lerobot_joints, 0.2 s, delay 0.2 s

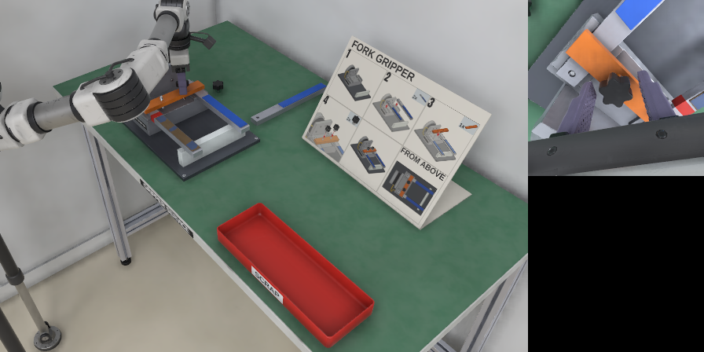R joints 36 110 -87 97 -69 90 75, 729 136 96, -1 0 -100, -23 -97 0, 50. Torso joints 592. Base. Camera 438 -1140 949, 28 68 -68, 92 -38 0
{"j1.pos": 35.7, "j2.pos": 110.2, "j3.pos": -87.0, "j4.pos": 97.5, "j5.pos": -69.3, "j6.pos": 90.4, "j7.pos": 75.5, "grip.pos": 45, "t1.pos": 591.6, "forward.pos": 0.0, "left.pos": 0.0, "turn_left.pos": 0.0}

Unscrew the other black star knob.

{"j1.pos": 35.7, "j2.pos": 110.2, "j3.pos": -87.0, "j4.pos": 97.5, "j5.pos": -69.3, "j6.pos": 90.3, "j7.pos": 75.5, "grip.pos": 9, "t1.pos": 591.7, "forward.pos": 0.0, "left.pos": -0.1, "turn_left.pos": 0.0}
